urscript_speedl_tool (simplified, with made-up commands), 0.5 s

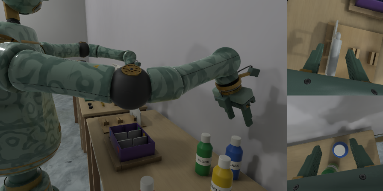R 317 220 544, 46 87 19, 39 -1 -92, 56. L -52 239 1028, 17 91 -38, -93 2 -37, 44. Base. Camera 438, 0 26 97, 100 -1 0

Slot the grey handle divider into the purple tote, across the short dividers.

right: speedl(in_tool([0.000, 0.000, 0.000, 0.00, 0.00, 0.00]), a=5)
right: rq_move(126)
left: speedl(in_tool([-0.011, -0.001, 0.021, 0.00, 0.00, 0.00]), a=5)
left: rq_move(152)
set_base([0.000, 0.000, 0.000])
